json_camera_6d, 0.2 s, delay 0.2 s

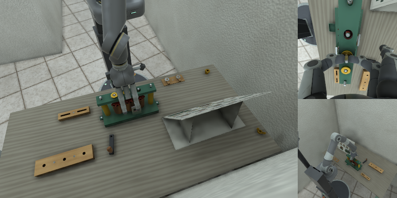R -111 -34 742, 0 56 83, 31 79 -53, 5, tips 0 -17 156, 30 102 173, 0 12 158, -30 101 175. Base. Camera 781, 0 -56 -83
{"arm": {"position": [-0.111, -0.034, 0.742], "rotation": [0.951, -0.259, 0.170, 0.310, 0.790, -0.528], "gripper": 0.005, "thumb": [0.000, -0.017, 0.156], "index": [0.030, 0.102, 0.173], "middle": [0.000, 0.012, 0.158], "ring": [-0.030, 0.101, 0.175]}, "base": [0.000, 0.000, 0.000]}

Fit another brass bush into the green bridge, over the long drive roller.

{"arm": {"position": [-0.111, -0.044, 0.728], "rotation": [0.951, -0.259, 0.170, 0.310, 0.790, -0.529], "gripper": 0.016, "thumb": [0.000, -0.024, 0.156], "index": [0.030, 0.108, 0.169], "middle": [0.000, 0.019, 0.157], "ring": [-0.030, 0.107, 0.171]}, "base": [0.000, 0.000, 0.000]}
